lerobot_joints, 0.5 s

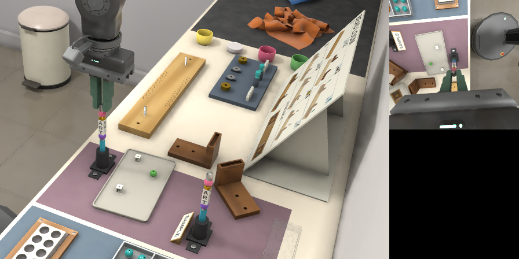R joints -7 29 89 0 62 102, 522 -10 987, 0 0 -100, -100 9 0, 11. Torso joints 442. Camera 849 -772 1571, -14 78 -61, 96 26 11
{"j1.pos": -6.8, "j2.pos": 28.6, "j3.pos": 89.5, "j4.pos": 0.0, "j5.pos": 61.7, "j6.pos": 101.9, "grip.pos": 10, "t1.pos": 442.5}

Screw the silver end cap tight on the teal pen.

{"j1.pos": -6.9, "j2.pos": 28.7, "j3.pos": 89.5, "j4.pos": 0.0, "j5.pos": 61.7, "j6.pos": 159.7, "grip.pos": 7, "t1.pos": 442.4}
